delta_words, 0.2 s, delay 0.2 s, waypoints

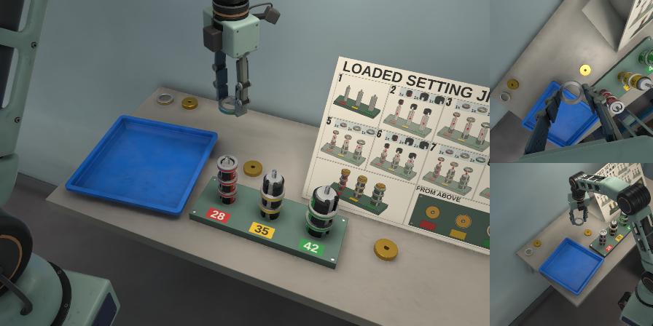R -16 477 683, 1 100 1, 61 1 -79, 53. Base. Camera 653, 2 70 72, 100 -2 0

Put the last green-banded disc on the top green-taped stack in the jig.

R right 66 up 1 near 80 tipaway 0 close 9 B500500500
